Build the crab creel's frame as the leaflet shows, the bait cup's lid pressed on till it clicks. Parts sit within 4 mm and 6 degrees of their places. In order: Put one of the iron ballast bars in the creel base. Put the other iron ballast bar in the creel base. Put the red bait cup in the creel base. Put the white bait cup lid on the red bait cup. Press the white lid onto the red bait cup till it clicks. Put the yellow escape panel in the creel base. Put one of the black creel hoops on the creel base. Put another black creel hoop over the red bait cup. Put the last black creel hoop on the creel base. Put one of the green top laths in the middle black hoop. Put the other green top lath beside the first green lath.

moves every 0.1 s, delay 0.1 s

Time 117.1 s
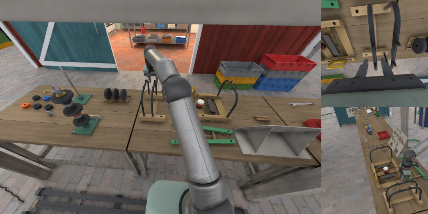C545 R488616431502597526400500509038e513559329

hold
hold
R500506500
R500513500499500500500
R500521501
R500527501
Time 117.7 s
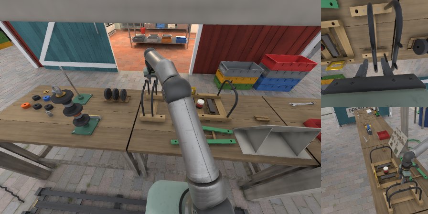C545 R488620431502597525400500509038e513559329

R500523500
R500514500
R500506500
hold
hold
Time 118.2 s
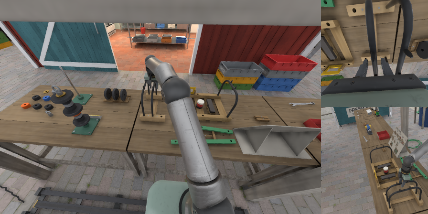C545 R488629431502597525400500509038e513561330

R500500500500500500462
hold
hold
hold
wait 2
R500494500
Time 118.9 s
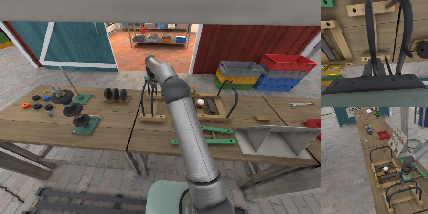C545 R488629431502597525400500509014e513561330

R500486500
R500473500
R502464500
R510465500
R521472500
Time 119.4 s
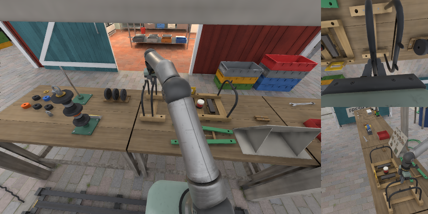C545 R488618431502597525400500509014e513559329

R535478501
R545482501
R550484501
R551484501
R551484501500500499500
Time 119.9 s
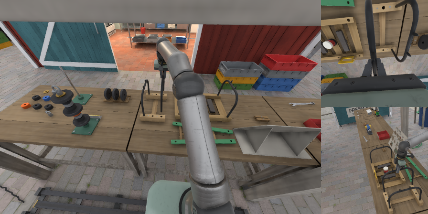C545 R508606431502597525400500509014e523553327

R551484501
R550484501
R551484501
R551484500
R551484501
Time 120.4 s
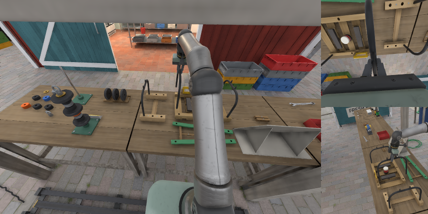C545 R537597431503597525400500509014e536551327

R550484501
R550486501
R551489501
R552495501
R550507502
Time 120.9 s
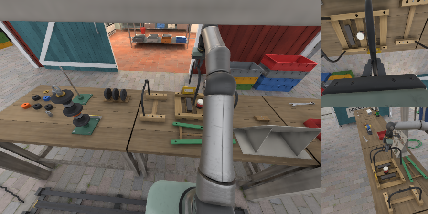C545 R565589431503597525400500509014e549557331

R546519501
R536533501
R525543500
R513545500
R506541500
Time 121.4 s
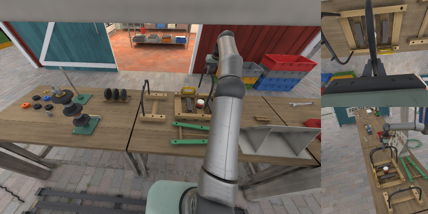C545 R587602432502597525400500509014e560561331

R502530500
R500519500
R499508500
R499502500
hold
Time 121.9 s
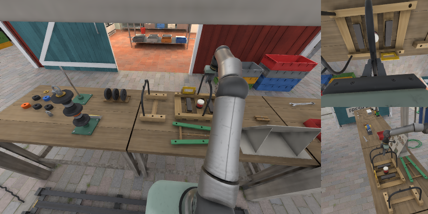C545 R589617432503597525400500509014e560559330

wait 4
R500501500
R500503500
R500505500
R500507500
R500508500
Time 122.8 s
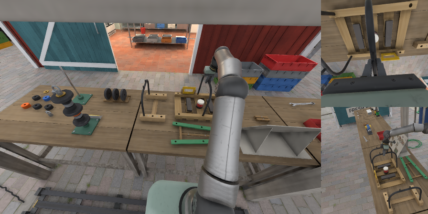C545 R589618432503597525400500509014e560559331

R500510500
R500513500
R500516499
R500514500
R500510500
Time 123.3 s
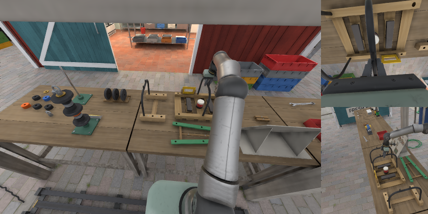C545 R589625432503597525400500509014e560560331

R500505500
hold
hold
R500500500500500501511
hold
